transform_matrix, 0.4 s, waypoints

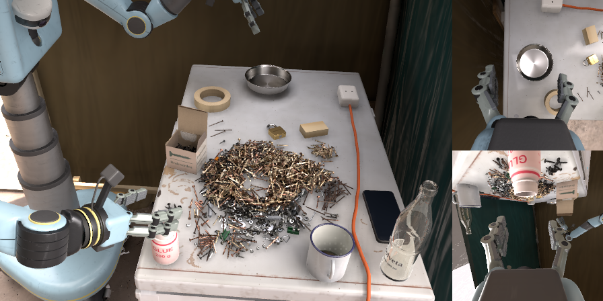R 507 -494 148, 57 72 -39, -78 62 1, 77. L 676 240 200, 50 0 -86, 0 -100 0, 104. Camera 660 -1060 743, -4 78 -63, 100 7 2
right matrix: -0.249 -0.784 0.569 0.507 -0.301 0.621 0.724 -0.494 -0.920 0.009 -0.391 0.148; gripper: 0.077
left matrix: 0.864 0.000 0.503 0.676 -0.002 -1.000 0.004 0.240 0.503 -0.004 -0.864 0.200; gripper: 0.104

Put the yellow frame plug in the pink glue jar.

right matrix: -0.395 -0.787 0.474 0.498 -0.487 0.617 0.618 -0.506 -0.779 0.014 -0.627 0.194; gripper: 0.104
